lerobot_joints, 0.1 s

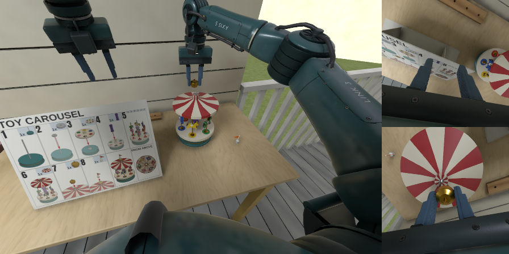R joints 106 17 -91 49 -81 103 -139, 596 -155 281, 0 0 -100, 14 99 0, 31. L joints 120 26 -94 79 101 -98 -114, 529 129 361, 25 6 -97, 22 -97 0, 44. Torso joints 382. Base. Head -14 42. Camera 111 -20 497, 72 -18 -67, -24 -97 0
{"right_j1.pos": 105.9, "right_j2.pos": 16.9, "right_j3.pos": -90.7, "right_j4.pos": 49.5, "right_j5.pos": -80.8, "right_j6.pos": 102.7, "right_j7.pos": -138.7, "right_grip.pos": 28, "left_j1.pos": 120.1, "left_j2.pos": 25.9, "left_j3.pos": -93.6, "left_j4.pos": 79.4, "left_j5.pos": 101.2, "left_j6.pos": -98.3, "left_j7.pos": -113.8, "left_grip.pos": 40, "t1.pos": 382.1, "forward.pos": 0.0, "left.pos": 0.0, "turn_left.pos": 0.0, "pan.pos": -14.0, "tilt.pos": 42.0}

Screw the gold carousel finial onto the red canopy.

{"right_j1.pos": 105.7, "right_j2.pos": 18.6, "right_j3.pos": -90.6, "right_j4.pos": 52.8, "right_j5.pos": -80.6, "right_j6.pos": 102.3, "right_j7.pos": -137.1, "right_grip.pos": 0, "left_j1.pos": 120.2, "left_j2.pos": 25.8, "left_j3.pos": -93.6, "left_j4.pos": 79.4, "left_j5.pos": 101.2, "left_j6.pos": -98.3, "left_j7.pos": -113.8, "left_grip.pos": 40, "t1.pos": 382.1, "forward.pos": 0.0, "left.pos": -0.1, "turn_left.pos": 0.0, "pan.pos": -13.9, "tilt.pos": 42.0}
